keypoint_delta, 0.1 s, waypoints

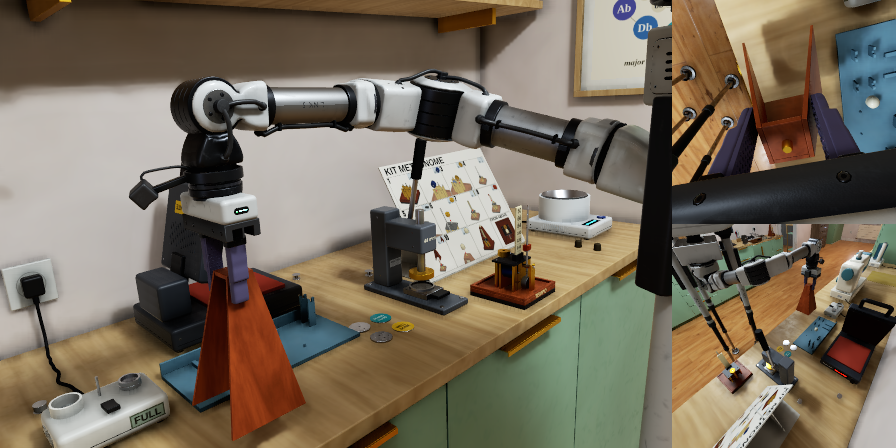R -154 228 623, -1 100 0, -65 0 76, 48. Camera 446, -2 24 97, 100 7 0

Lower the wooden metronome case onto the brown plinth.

R545483541502500512503501484
